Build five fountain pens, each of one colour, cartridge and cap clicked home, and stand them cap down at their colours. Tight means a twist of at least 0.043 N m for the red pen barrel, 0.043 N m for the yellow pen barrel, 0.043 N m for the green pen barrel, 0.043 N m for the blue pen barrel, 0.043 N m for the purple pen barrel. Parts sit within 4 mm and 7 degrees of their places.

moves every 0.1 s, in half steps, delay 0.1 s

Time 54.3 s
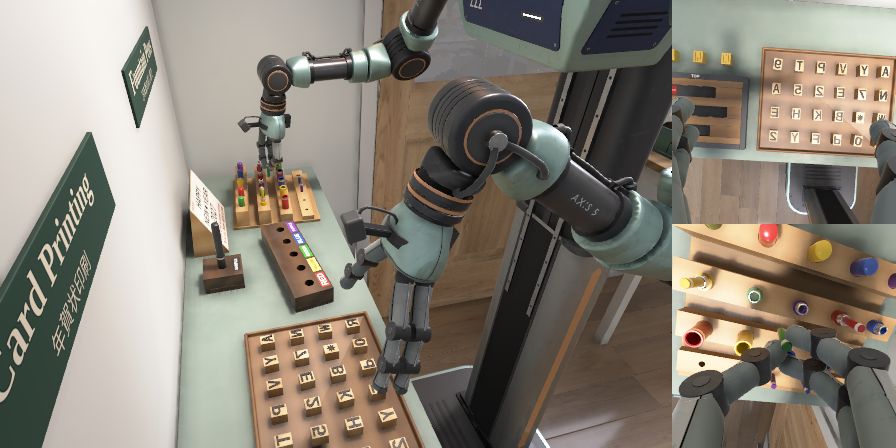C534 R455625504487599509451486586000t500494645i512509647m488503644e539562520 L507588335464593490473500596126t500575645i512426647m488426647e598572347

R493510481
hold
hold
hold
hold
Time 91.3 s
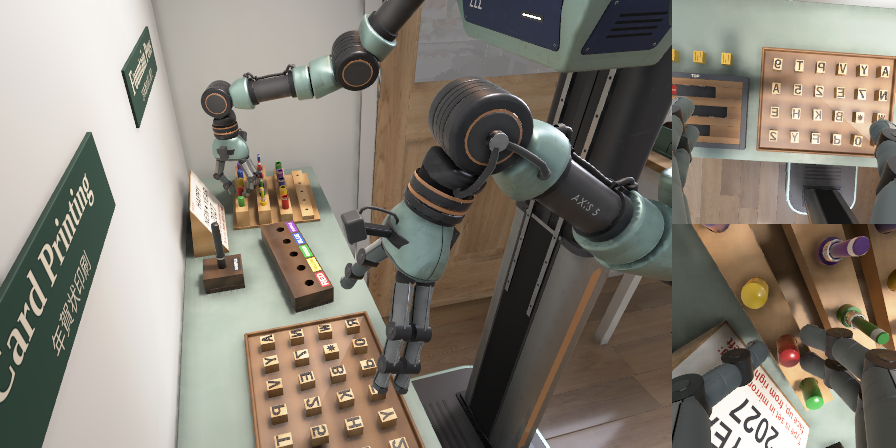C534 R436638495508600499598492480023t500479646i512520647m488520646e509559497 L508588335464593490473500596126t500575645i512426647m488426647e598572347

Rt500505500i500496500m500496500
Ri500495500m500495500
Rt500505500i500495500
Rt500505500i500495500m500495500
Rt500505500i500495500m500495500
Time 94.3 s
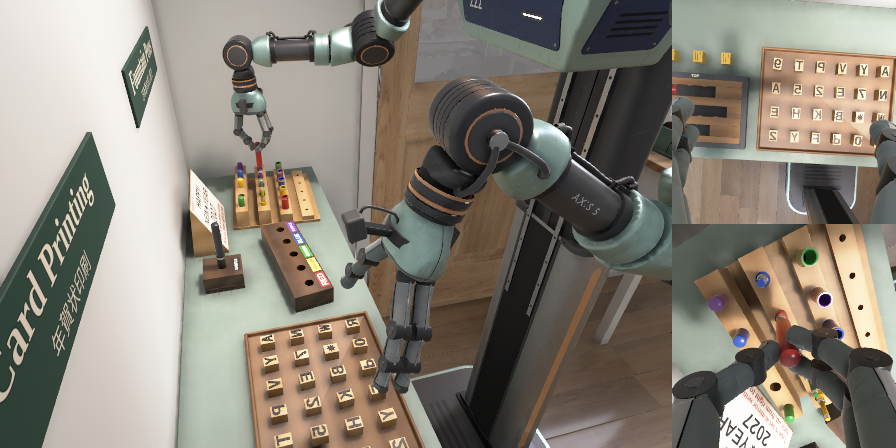C534 R445620521507600499598493482003t500490645i512510646m488509646e520553523 L508588335464593490473500596126t500575645i512426647m488426647e598572347

R502526498
R504520503500508500500
R504510503500548502500
R506506503500592500500
R505506505500616500500
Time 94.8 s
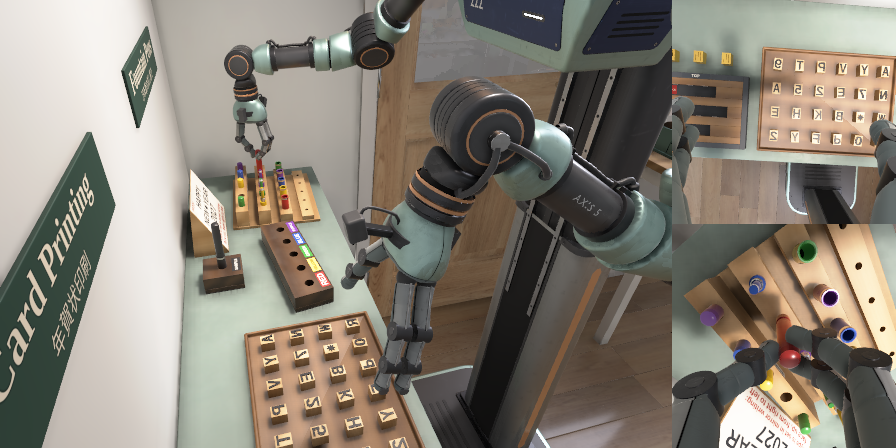C534 R445624521506600497592493462002t500490645i512509646m488509646e519554521 L508588335464593490473500596126t500575645i512426647m488426647e598572347

R505508507500622500500
R507506505500622498500
R510506501500618498500
R510506501500616500500
R510506501500616500500
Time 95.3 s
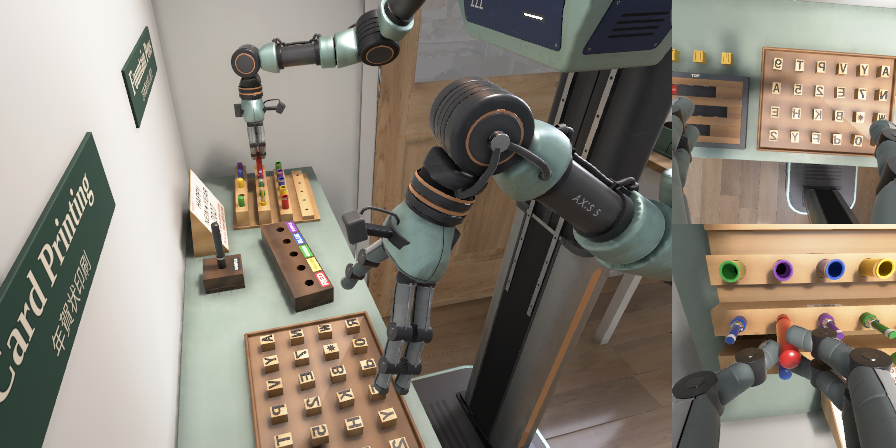C534 R445625522501600493513493401002t500490645i512509646m488509646e522553524 L508588335464593490473500596126t500575645i512426647m488426647e598572347

R508506499500616500500
R508506499500618498500
R508506499500616498500
R509506497500618500500
R507506497500616500500
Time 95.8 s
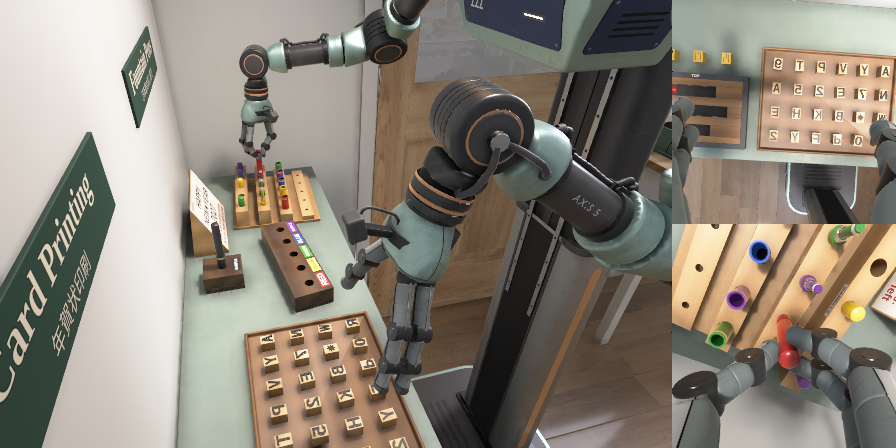C534 R446625522495600496423494437002t500490645i512509646m488509646e527553527 L508588335464593490473500596126t500575645i512426647m488426647e598572347

R505506497500618500500
R505508497500616498500
R505508495500616498500
R503506494500620500500
R503506496500622500500
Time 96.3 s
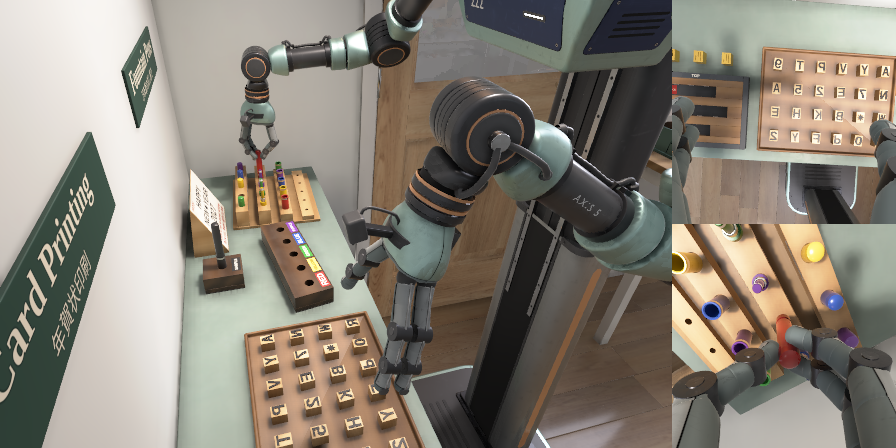C534 R446625521494600502406494534002t500490645i512509646m488509646e528554526 L508588335464593490473500596126t500575645i512426647m488426647e598572347

R500508498500620500500
R500508498500622498500
R500508498500624498500
R498506500500630500500
R498508500500628500500
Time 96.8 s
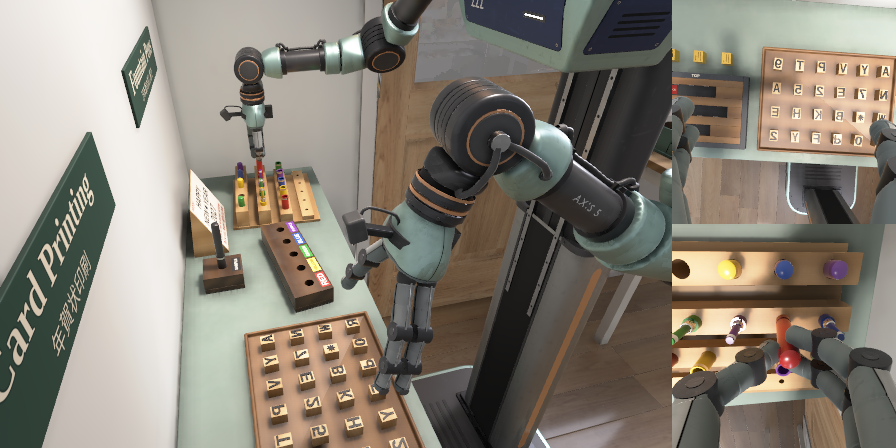C534 R446625520499600507485493599002t500490645i512509646m488509646e525556522 L508588335464593490473500596126t500575645i512426647m488426647e598572347

R498508502500630500500
R499508504500628498500
R501508504500626498500
R501508504500628500500
R501500504500598500500
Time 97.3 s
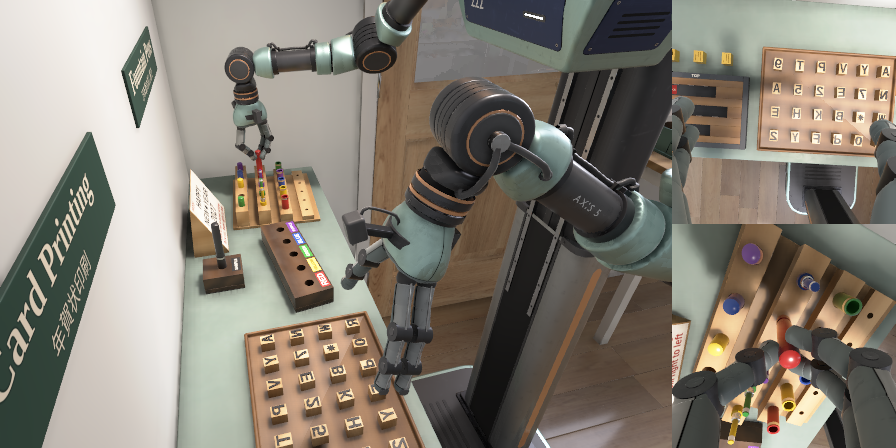C534 R445625520506600504583493556002t500490645i512509646m488509646e520556519 L508588335464593490473500596126t500575645i512426647m488426647e598572347

R504492503500548500500
R504488499500484500500
R503490496500424500500
R505494495500386500500
R507496495500374500500
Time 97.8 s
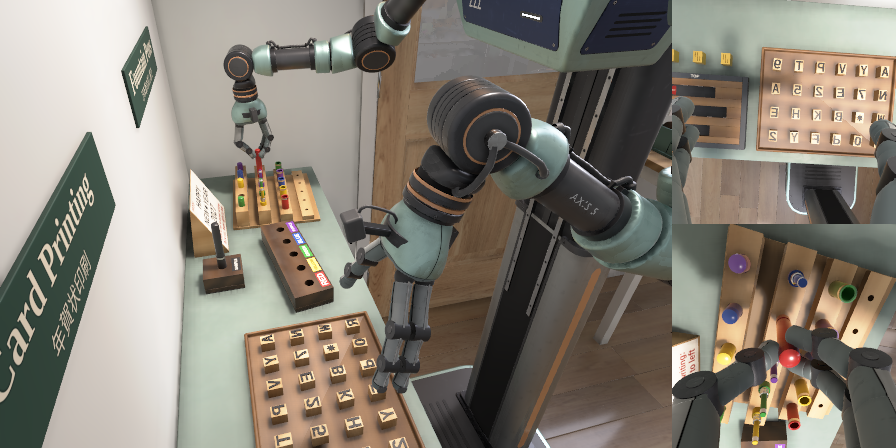C534 R444624521506600504581493558002t500490645i512509646m488509646e520555520 L507588336464593490473500596126t500575645i512426647m488426647e598572347

R509496497500374500500
R508498499500376500500
R506498499500376500500
R506498499500376500500
R506498501500374500500
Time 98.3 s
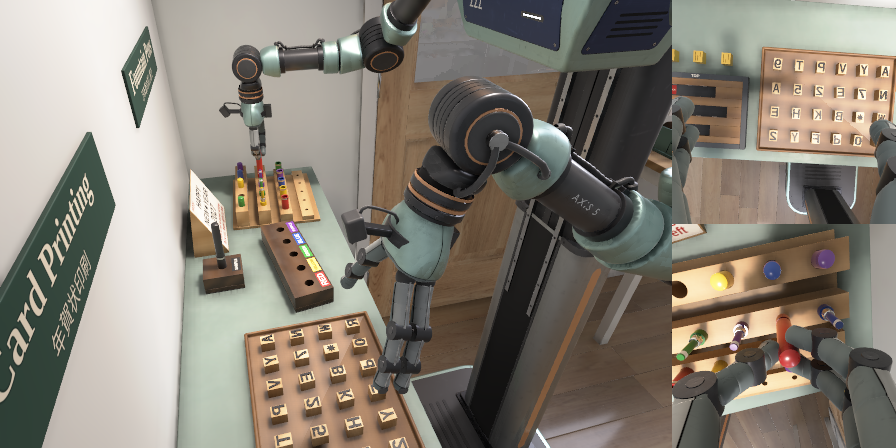C534 R446624520499600507483493598002t500490645i512509646m488509646e525556522 L508588335464593490473500596126t500575645i512426647m488426647e598572347

R508498503500380500500
R506496503500380500500
R506498503498378500500
R503498505498380500500
R503498505500386500500
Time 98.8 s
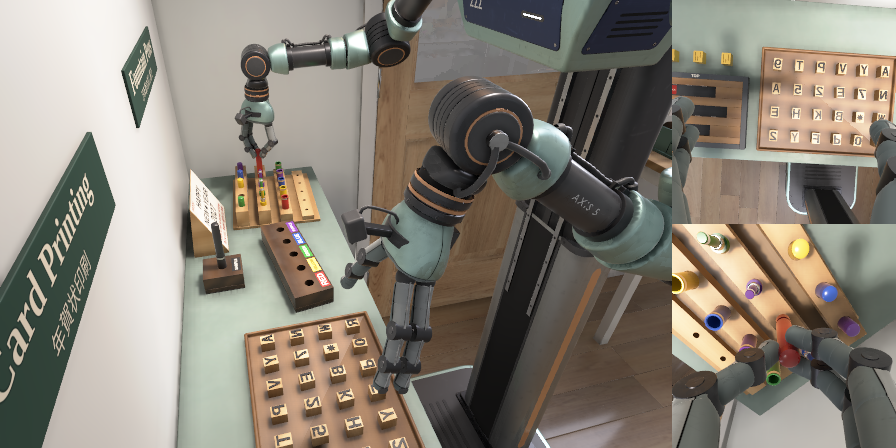C534 R446624521494600502405493531002t500490645i512509646m488509646e529554527 L508588335464593490473500596126t500575645i512426647m488426647e598572347

R501498504500386500500
R501498504500384500500
R500496502500384500500
R500496502500386500500
R498498502500388500500
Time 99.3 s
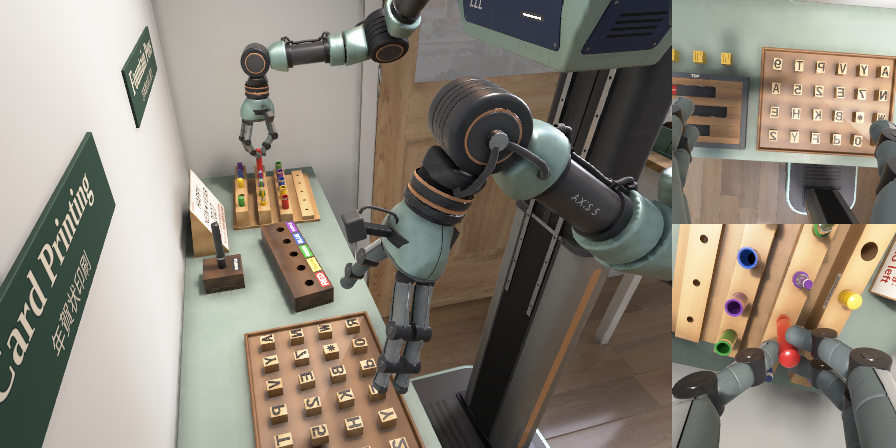C534 R446624522495600495424493435002t500490645i512509646m488509646e528552529 L508588335464593490473500596126t500575645i512426647m488426647e598572347

R498498502500386500500
R498498500500388500500
R498498500500384500500i500484492m500487494
R498498500500384500500
R498496498500384502500
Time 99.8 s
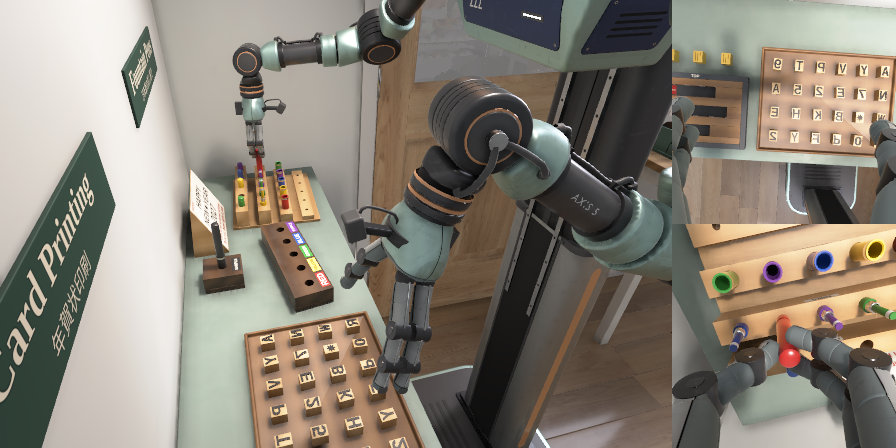C534 R445624522502600493516493401002t500490645i512509646m488509646e523552526 L508588335464593490473500596126t500575645i512426647m488426647e598572347

R499498496500382500500
R499498496500378500500
R501500494500378500500
R501502494500392502500
R502508498500436500500
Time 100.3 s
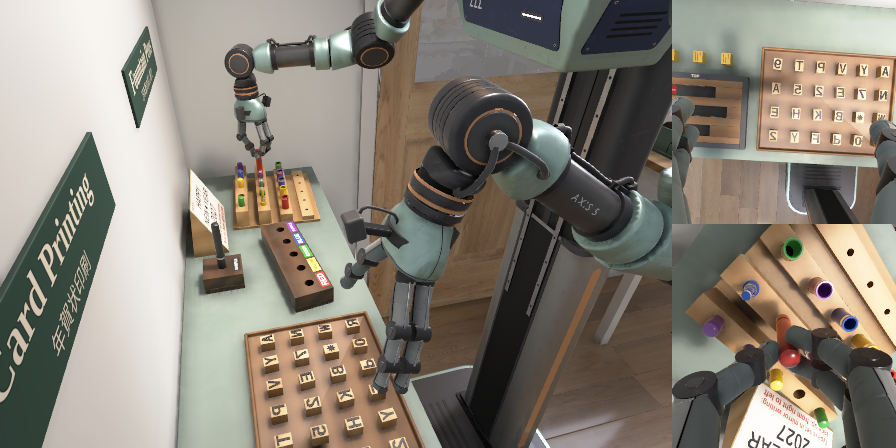C534 R445624521507600497593493464002t500490645i512509646m488509646e520553522 L508588335464593490473500596126t500575645i512426647m488426647e598572347

R502512500
R504508501500498500500
hold
R504508501500500500500
hold
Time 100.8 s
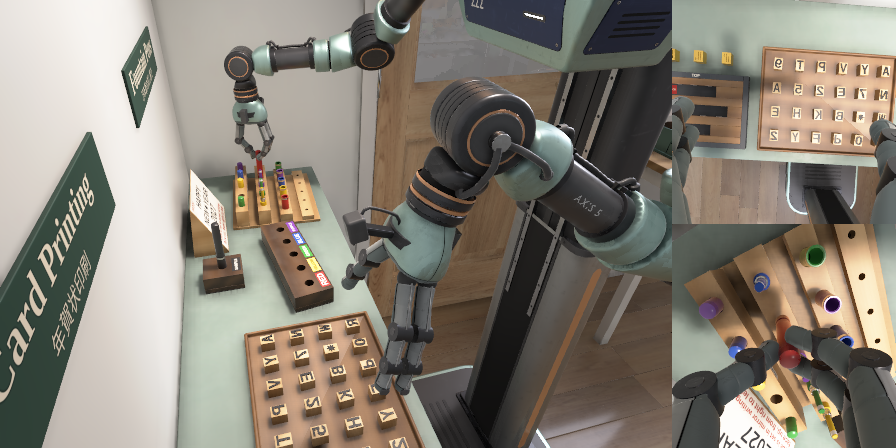C534 R445625521507600499598493482002t500490645i512509646m488509646e519554520 L508588335464593490473500596126t500575645i512426647m488426647e598572347

hold
R504506503500550500500
R505504505500596500500
R507504505500620500500
R507504505500620500500
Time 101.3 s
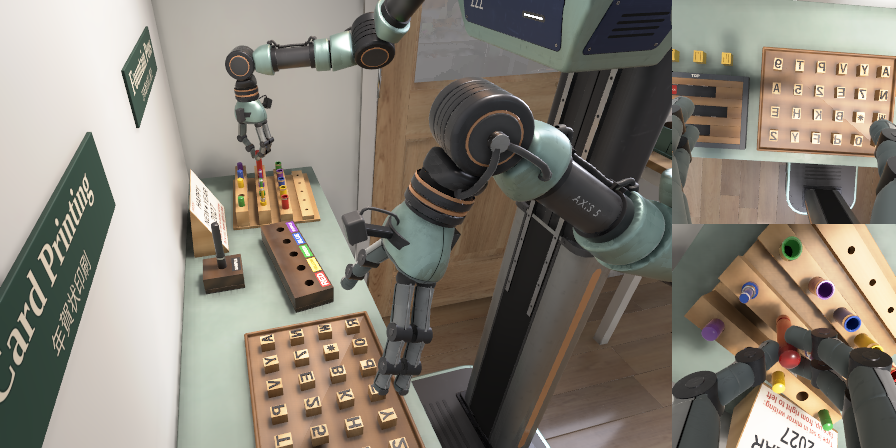C534 R445625522506600496583493444002t500490645i512509646m488509646e519554521 L508588335464593490473500596126t500575645i512426647m488426647e598572347

R508504503500622500500
R508504501500620500500
R508504501500618500500
R508506501500618500500
R508506499500616500500
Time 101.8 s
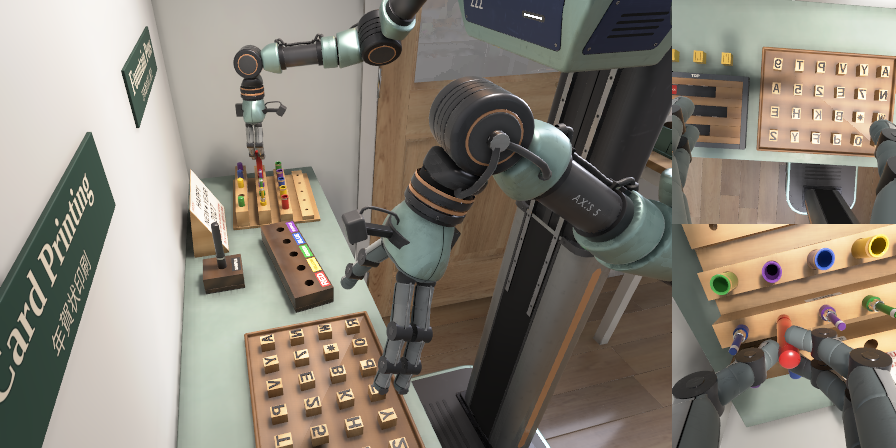C534 R445625522500600494493494400002t500490645i512509646m488509646e523553525 L508588335464593490473500596126t500575645i512426647m488426647e598572347

R508504499498618500500
R509504497498618500500
R507506497500618500500
R507506497500616498500
R507506497500616500500
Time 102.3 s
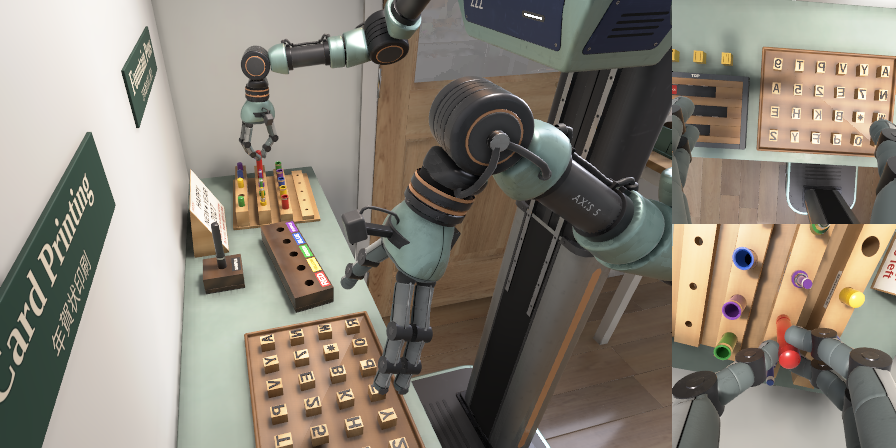C534 R446625522494600497411493454002t500490645i512509646m488509646e528553528 L508588335464593490473500596126t500575645i512426647m488426647e598572347

R505506495500616500500
R503506494500620500500
R503506496500622500500
R503506496500624500500
R501506496500622500500
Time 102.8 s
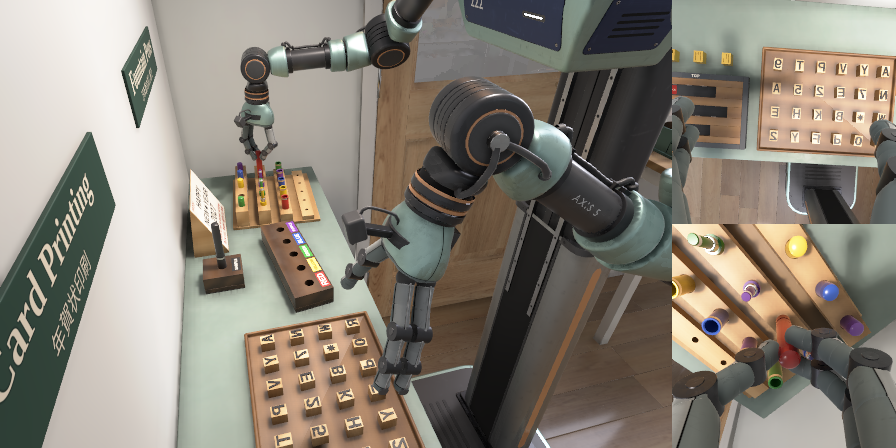C534 R446625521494600504415493552002t500490645i512509646m488509646e528555525 L508588335464593490473500596126t500575645i512426647m488426647e598572347

R498506498500626500500
R498506498500626500500
R498506500500626500500
R500506502500630500500
R500506502500628500500
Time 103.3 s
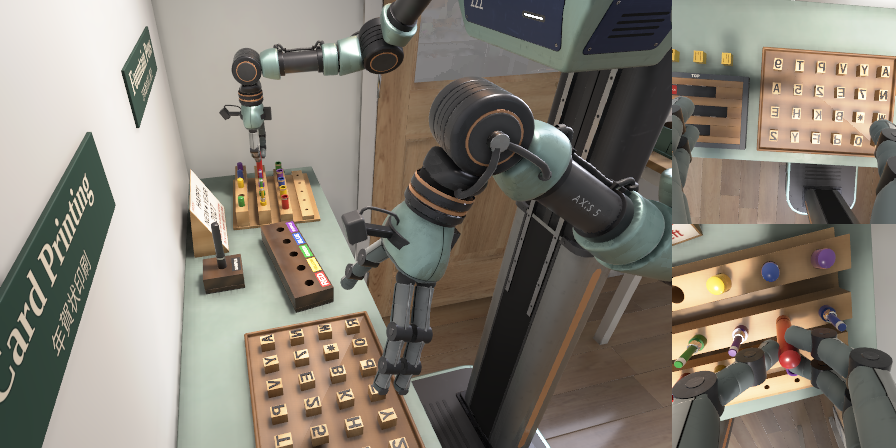C534 R445625520501600507509493599002t500490645i512509646m488509646e524556521 L508588335464593490473500596126t500575645i512426647m488426647e598572347

R500506502500628500500
R499506504500632500500
R499506504500628500500
R501500504500596500500
R502490502500548500500
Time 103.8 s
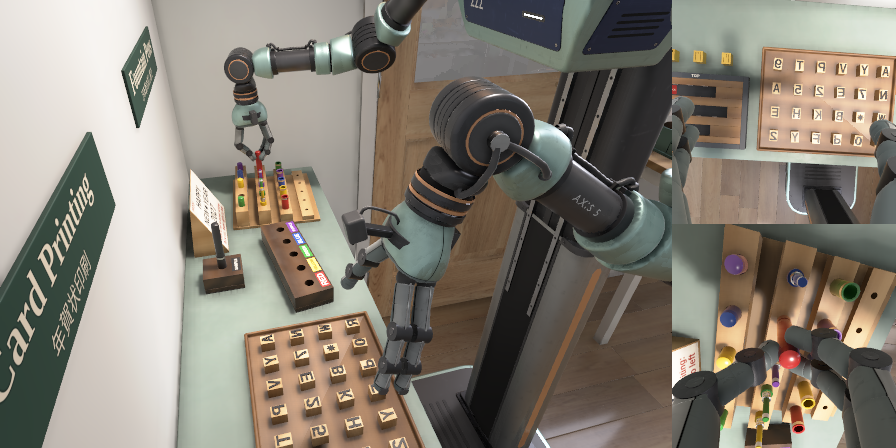C534 R444625521506600503593493537002t500490645i512509646m488509646e520555519 L508588335464593490473500596126t500575645i512426647m488426647e598572347

R502486498500484500500
R505488497500424500500
R507496495500390500500
R507498495500376500500
R507496497500374500500
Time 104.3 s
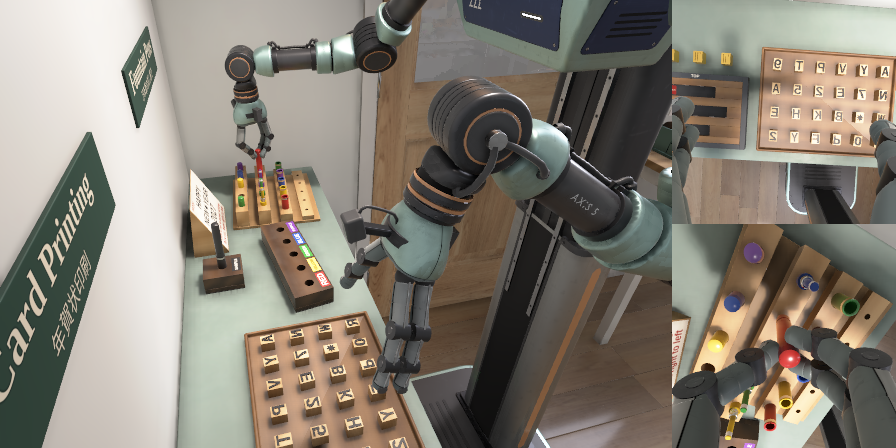C534 R445624520505600505567493574002t500489645i512509646m488509646e521555520 L508588335464593490473500596126t500575645i512426647m488426647e598572347

R506496499500374500500
R508498499500374500500
R508500499500374500500
R508498501500374502500
R506496503498378500500
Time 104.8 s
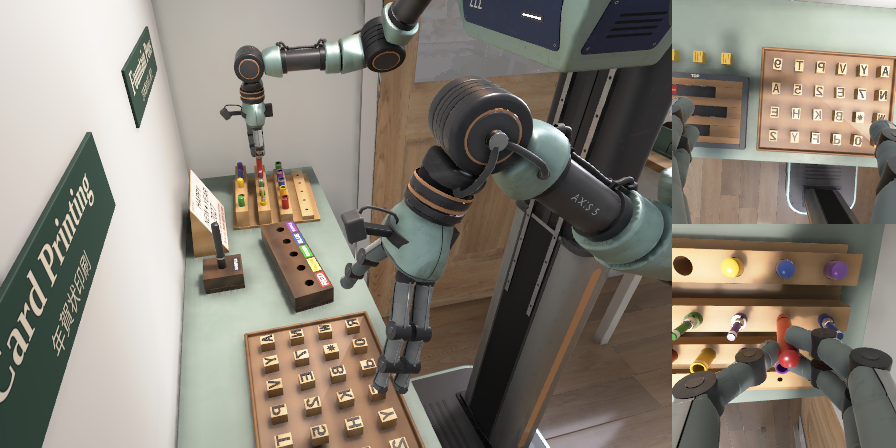C534 R446624520497600507462493592002t500489645i512509646m488509646e526556523 L508588335464593490473500596126t500575645i512426647m488426647e598572347

R506498503500380500500
R504498503500380500500
R503498505500384500500
R503498505500384500500
R503498505500386500500
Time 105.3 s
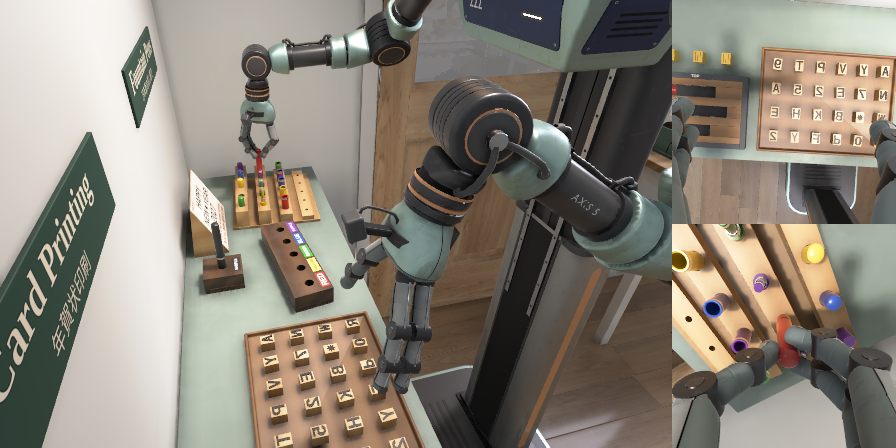C534 R446624521493600501401493511002t500489645i512509646m488509646e529554527 L508588335464593490473500596126t500575645i512426647m488426647e598572347

R501496504500386500500
R499496504500386500500
R498498502500386500500
R498498502500386500500
R498498500500384500500t500519490i500485493m500488495
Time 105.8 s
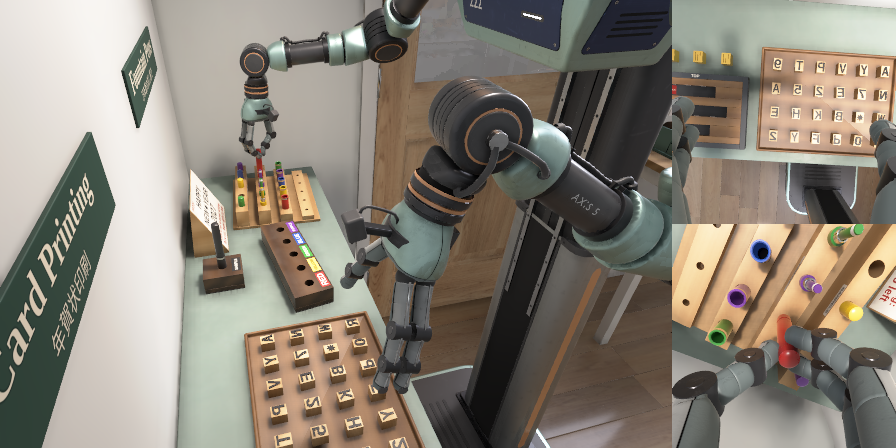C534 R446624522496600494438493422002t500490645i512509646m488509646e527552528 L508588335464593490473500596126t500575645i512426647m488426647e598572347

R498498500500384500500
R498498500500384500500
R498496500500388500500
R498498498500388500500
R501500496500386500500
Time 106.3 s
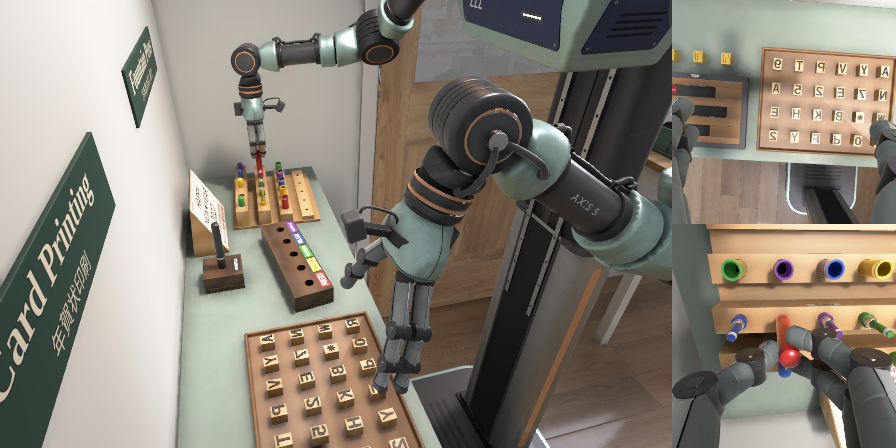C534 R445624522503600493534493406002t500490645i512509646m488509646e522552525 L508588335464593490473500596126t500575645i512426647m488426647e598572347

R501504496500398500500
R502508498500440500500
R502512500500490500500
R504508503502554500500
R508506503502598500500
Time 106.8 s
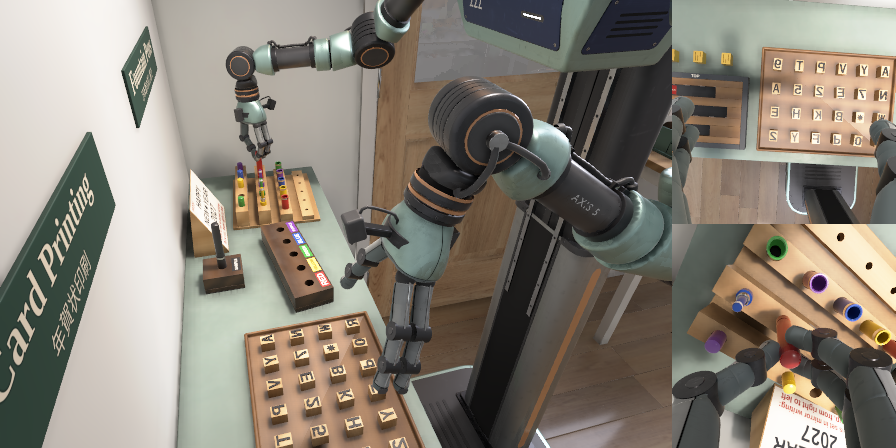C534 R445625522506600495575492435002t500490644i512509646m488510646e520553522 L508588335464593490473500596126t500575645i512426647m488426647e598572347

R510506503500616500500
R508506503500618500500
R508506501500616500500
R508506501500618500500
R510506499500618500500
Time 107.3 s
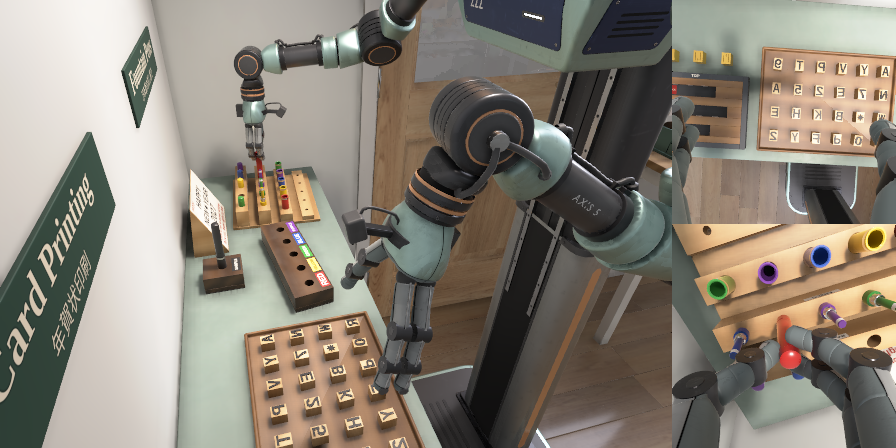C534 R446626522499600493486493401002t500490644i512509646m488510646e524553525 L508588335464593490473500596126t500575645i512426647m488426647e598572347

R508506499500616500500
R507506497500618498500
R507506497500618498500
R507506497500616500500
R505506497500616500500
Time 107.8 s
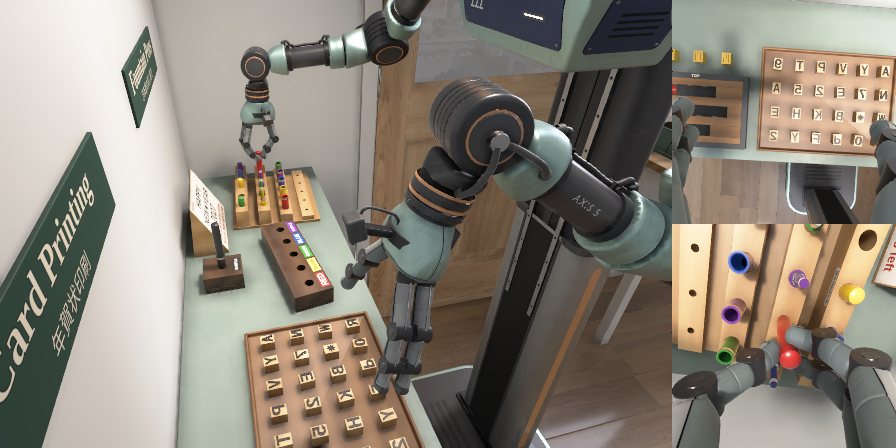C534 R446626522494600497409494460002t500490644i512509646m488510646e527553527 L508588335464593490473500596126t500575645i512426647m488426647e598572347

R505506497500618500500
R505506495500618500500
R503506494500620500500
R501506496500622500500
R500506498500624498500
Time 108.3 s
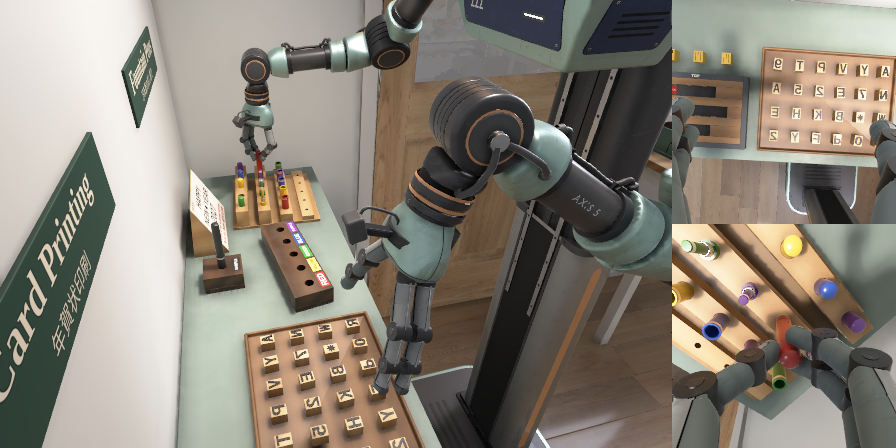C534 R446626520494600504419493558002t500490644i512509646m488510646e528555525 L508588335464593490473500596126t500575645i512426647m488426647e598572347

R498506498500624500500
R498506500500626500500
R498506500500628500500
R500506502500630500500
R500506502500628500500
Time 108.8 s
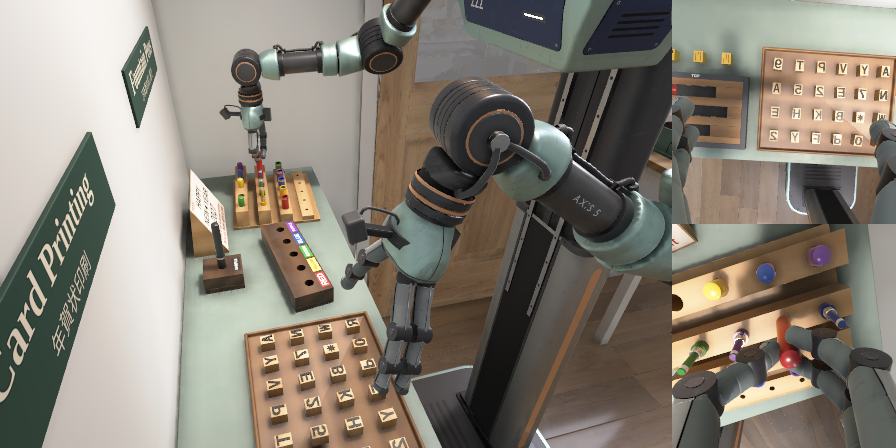C534 R445626520501600507515493599002t500490644i512509646m488510646e524556520 L508588335464593490473500596126t500575645i512426647m488426647e598572347

R499506504500630500500
R499506504500630500500
R501506504500622500500
R501506504500586500500
hold
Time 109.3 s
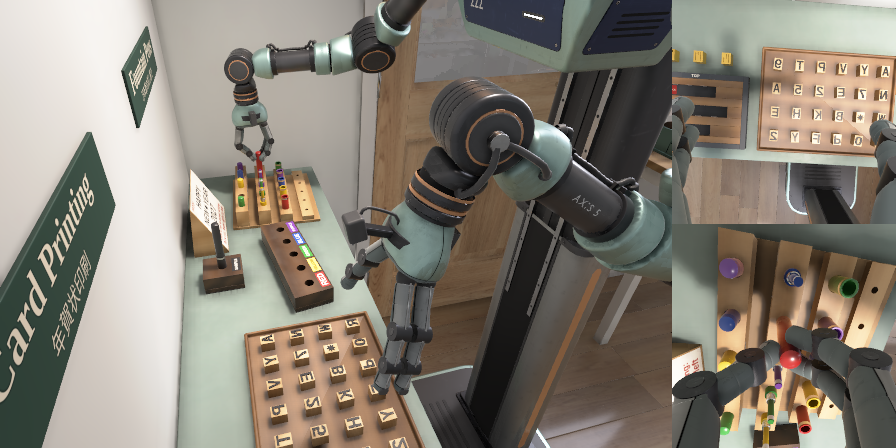C534 R444626521506600502594493533002t500490644i512509646m488510646e519555519 L508588335464593490473500596126t500575645i512426647m488426647e598572347

R504506501500510500500
R504506501
hold
hold
R504498501t500517491i500484492m500486494
R504488499500494500500
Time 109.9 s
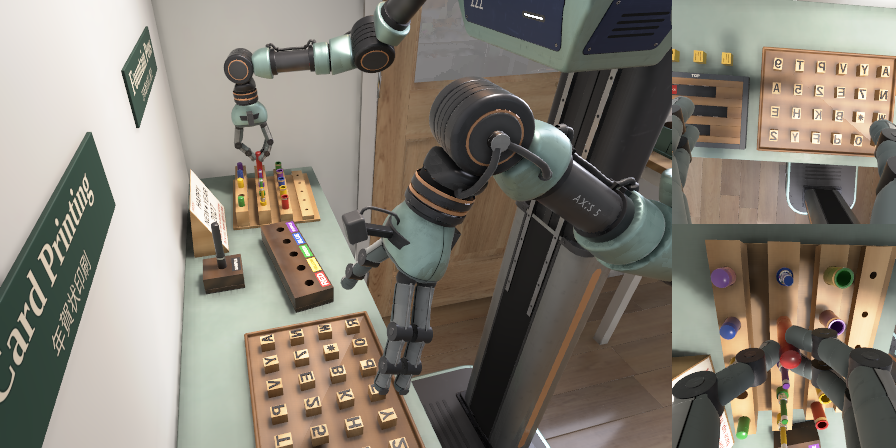C534 R444626521506600502596493526002t500490644i512509646m488510646e519555519 L508588335464593490473500596126t500575645i512426647m488426647e598572347

R502488498500456500500
R503490496500410500500
R507496495500384500500
R507496495500378500500
R507496497500374500500
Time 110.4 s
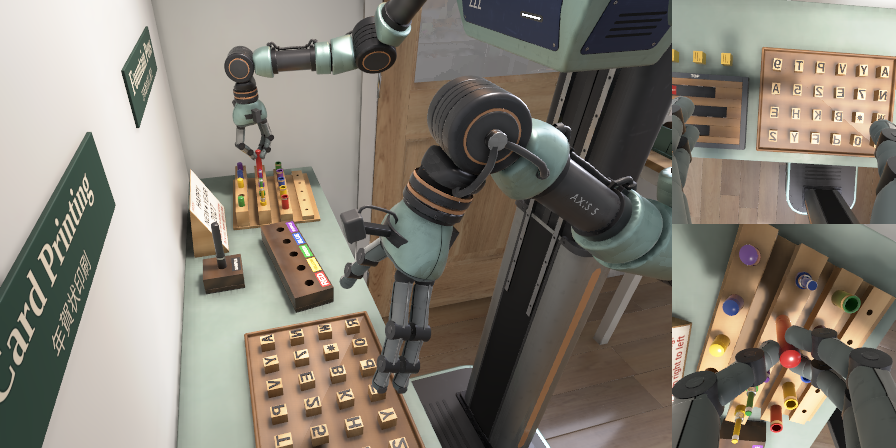C534 R445624520505600505571493570002t500490644i512509646m488510646e521556520 L507588335464593490473500596126t500575645i512426647m488426647e598572347

R506498499500376500500
R506498501500376502500
R508498501500376500500
R508498501500376500500
R506498501498376500500
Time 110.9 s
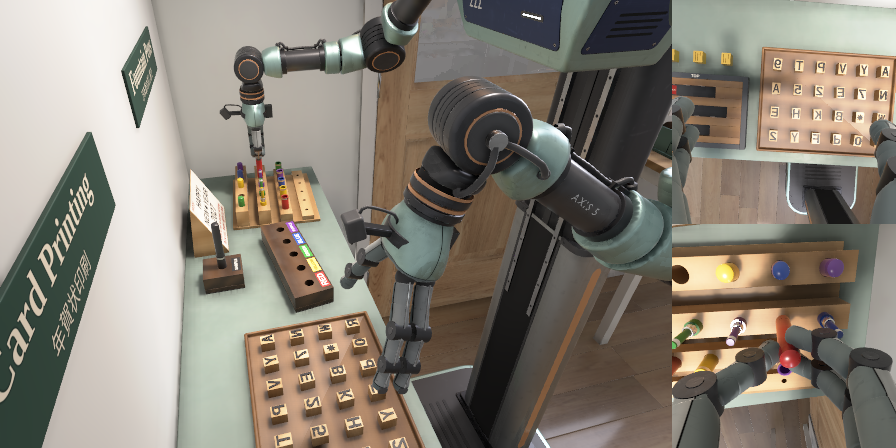C534 R446624520498600507469493595002t500490644i512509646m488510646e526556523 L508588335464593490473500596126t500575645i512426647m488426647e598572347

R506498503500380500500
R504498503500380500500
R503500505500384500500
R503500505500386500500
R504506503500416500500
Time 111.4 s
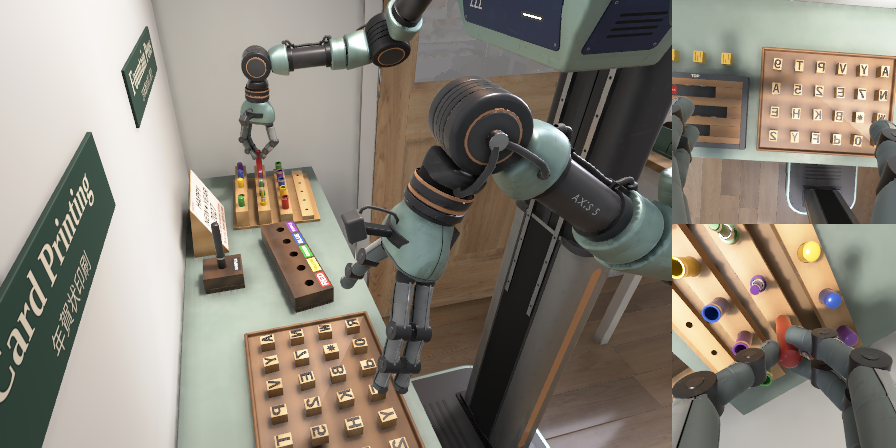C534 R446625521493600501402493517002t500490644i512509646m488510646e529554527 L508588335464593490473500596126t500575645i512426647m488426647e598572347

R504512503500458500500
R504512501500518498500
R504510499500572498500
R505512497500606498500
R503512496500620498500
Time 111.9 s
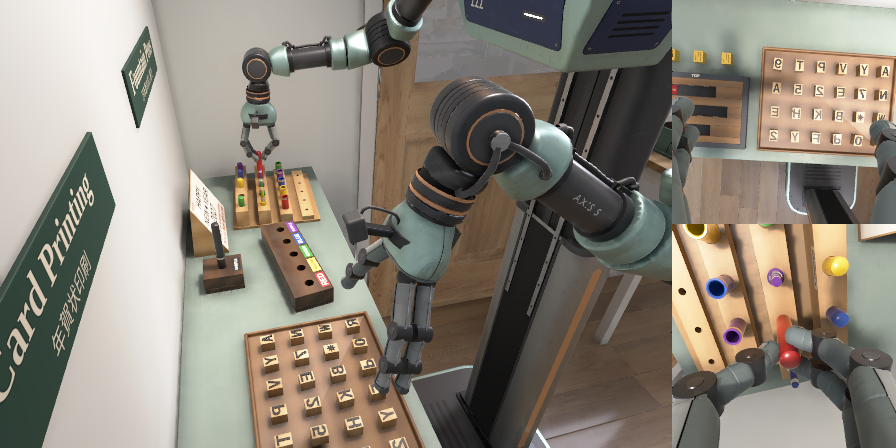C534 R446626521493600500400493501002t500490644i512509646m488509646e528554526 L508588335464593490473500596126t500575645i512426647m488426647e598572347

R503512496500622498500
R500512498500624498500
R500512498500622498500
R500516500500614498500
R502518502500606498500
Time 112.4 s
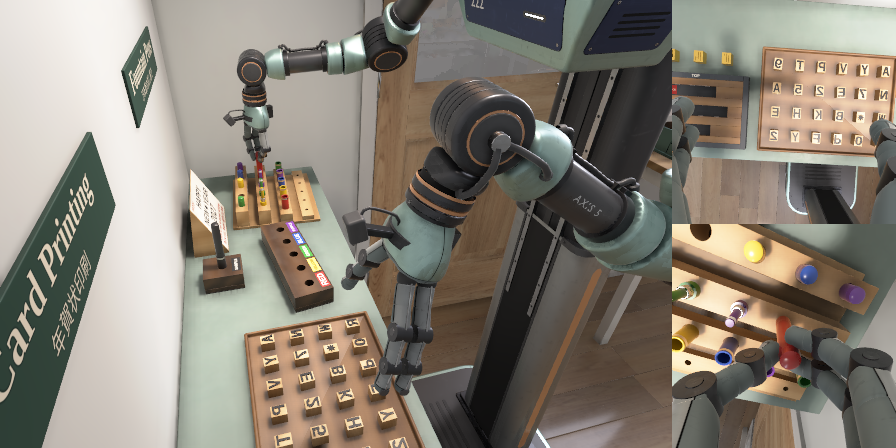C534 R446626520497600505450494586002t500490644i512509645m488509646e526556522 L508588335464593490473500596126t500575645i512426647m488426647e598572347

R502518502500600498500
R502516502500602498500
R501516504500602498500
R499516504500600498500
R501516504500600498500
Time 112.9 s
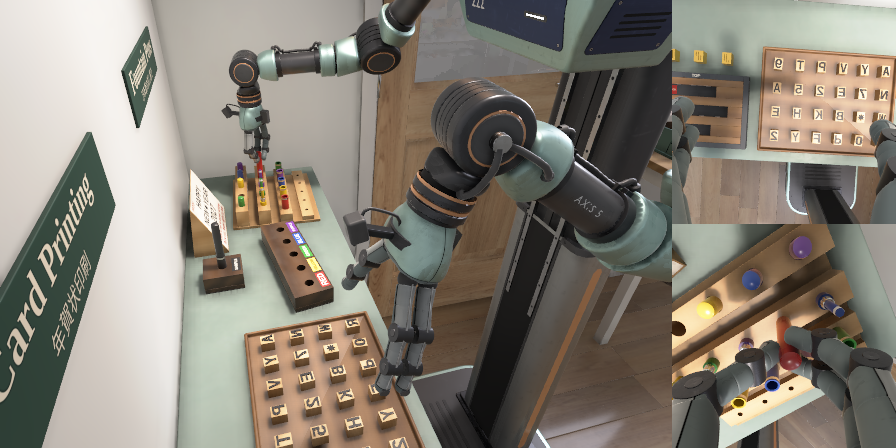C534 R445626520503600506536494593002t500490644i512509645m488509646e522556519 L508588335464593490473500596126t500575645i512426647m488426647e598572347

R504516503500602498500
R503516505502602498500
R503518505500590498500
R506516503500554500500
Ri500487495m500486494
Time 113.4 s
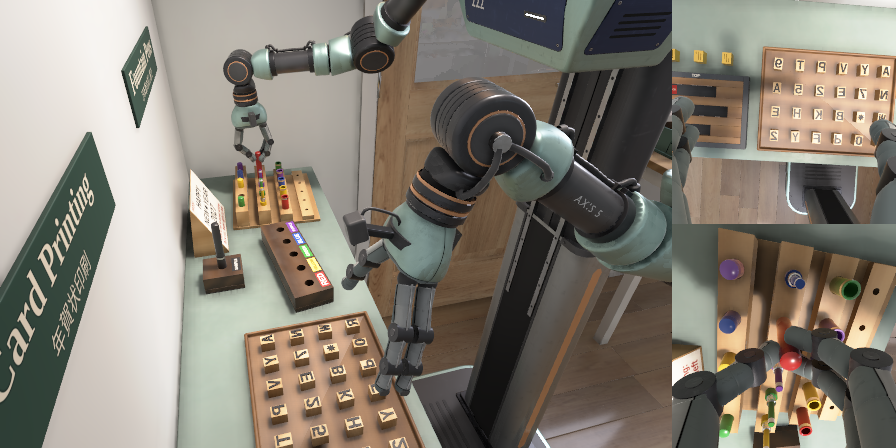C534 R444627521507600502594493535002t500490644i512509645m488510646e518555518 L508588335464593490473500596126t500575645i512426647m488426647e598572347

hold
hold
R506490501500490498500
R506462499500478498500
R502440498500472500500i500485494
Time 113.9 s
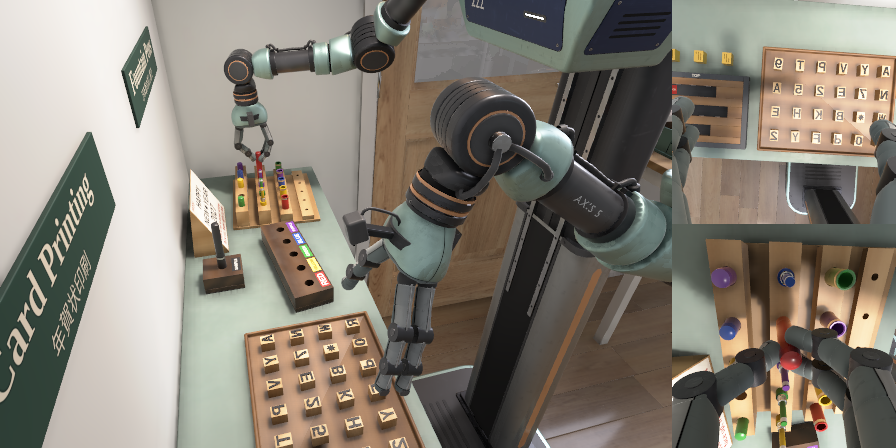C534 R445626521507600502595493529002t500490644i512509646m488510646e519555519 L508588335464593490473500596126t500575645i512426647m488426647e598572347

R503432496500472500500
R507436493500474500500
R510446485500476500500
R523460467500478500500
R537478445500478500500i500484493
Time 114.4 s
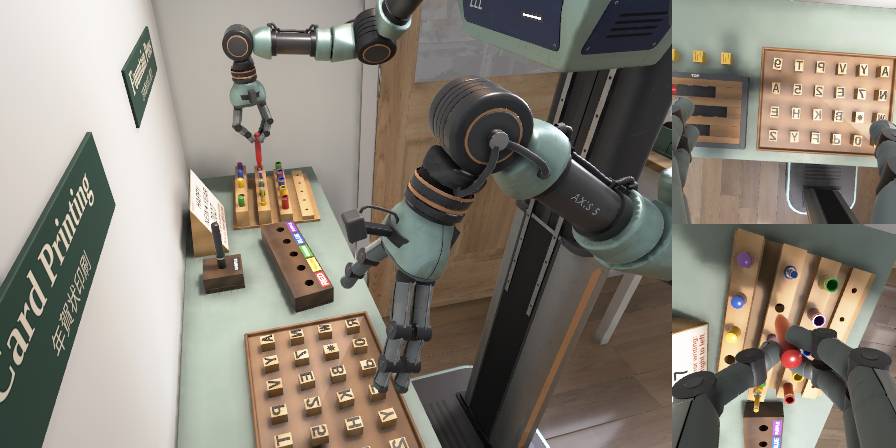C534 R445611520506600504586493551002t500490644i512509646m488510646e521552525 L508588335464593490473500596126t500575645i512426647m488426647e598572347

R550492424500476500500
R558498410500476500500
R563500404500476500500
R560500408500478500500
R550500423498480498500
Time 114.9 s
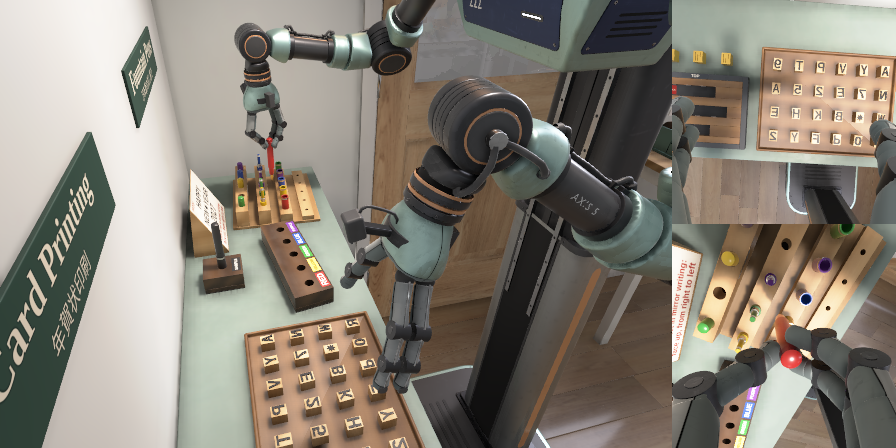C534 R457609500505600505573493568002t500490644i512509646m488510646e530559521 L508588335464593490473500596126t500575645i512426647m488426647e598572347

R537498441498484498500
R521498469
hold
hold
hold
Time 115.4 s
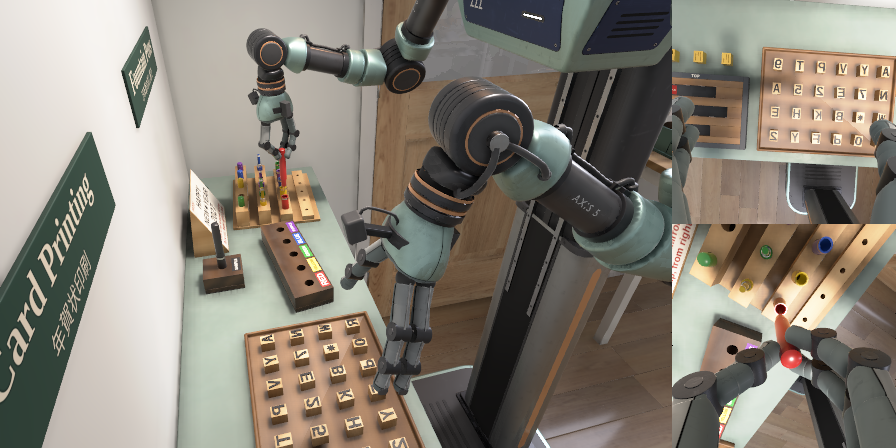C534 R465609487505600506565493576002t500490644i512509646m488510646e535565512 L508588335464593490473500596126t500575645i512426647m488426647e598572347

hold
Rt500517492i500484492
R502502498502500500500
R502508498506498501500
R500514498506498501500t500515493i500486493m500488495
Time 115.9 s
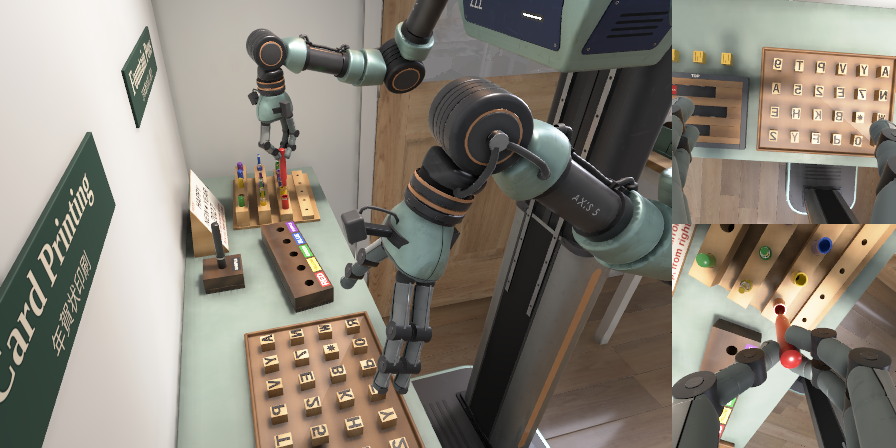C534 R465609488505600506565492576002t500490644i512509646m488510646e535565512 L508588335464593490473500596126t500575645i512426647m488426647e598572347

R500518498506500503500t500512495i500489494m500491496
R500524500
R504532501
R502536500
R502534500
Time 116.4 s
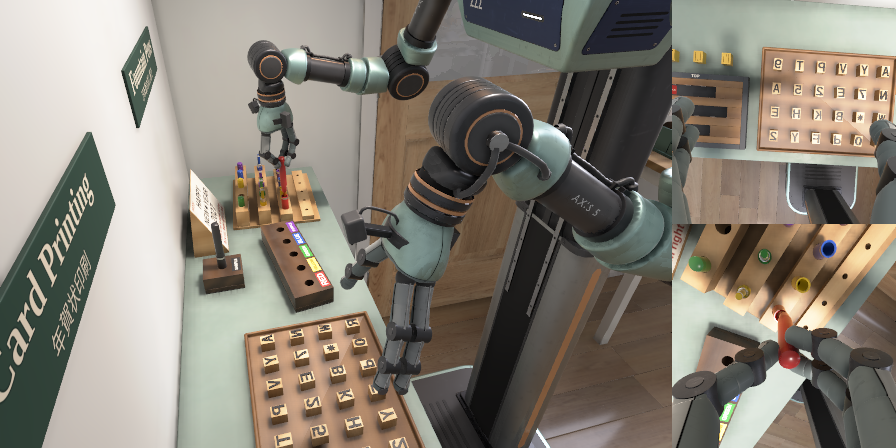C534 R465615487504599510565490576003t500489645i512509646m488510646e537568508 L508588335464593490473500596126t500575645i512426647m488426647e598572347

R502526500
Rm500492497
hold
hold
hold
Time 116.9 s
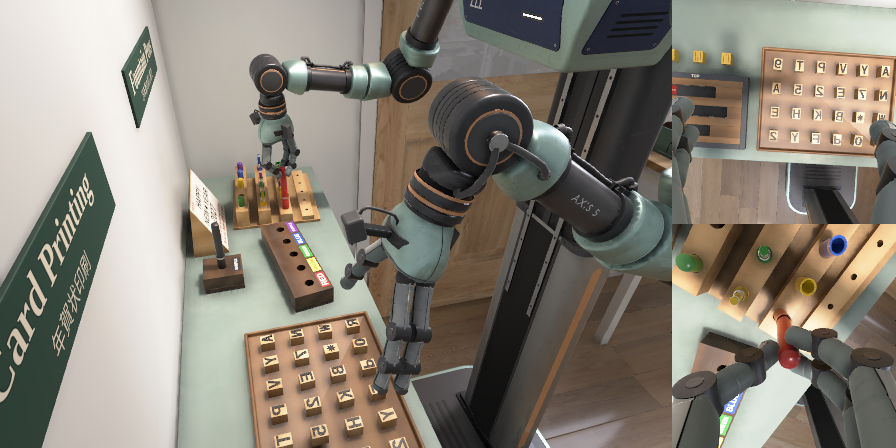C534 R465621487504599510565490576003t500489645i512509645m488510646e538569506 L508588335464593490473500596126t500575645i512426647m488426647e598572347

Rt500507498i500494498m500496499
Rt500499500i500499500m500499500
Rt500499500i500501500m500501500
R502502500t500497499i500502499m500503499
R504518503494500501500t500497499i500503499m500504499
